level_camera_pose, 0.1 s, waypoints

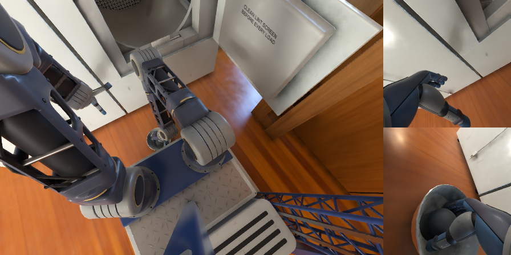R -189 932 273, 14 99 -4, -95 15 28, 75, tips 12 -5 105, 18 83 105, 3 82 105, -10 83 102. L -380 558 310, 6 100 -5, 76 -8 -65, 81, tips 13 10 103, 18 -89 104, 3 -89 105, -11 -90 102. Camera 975, 0 93 36, 100 0 0
R453733318514599496405515528075t500500500i500500500m500500500r500500500 L405640327506600495576492435081t500500500i500500500m500500500r500500500

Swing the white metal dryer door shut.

R453720318516599496405516528074t500499500r500501500 L405640328506600495575492435081
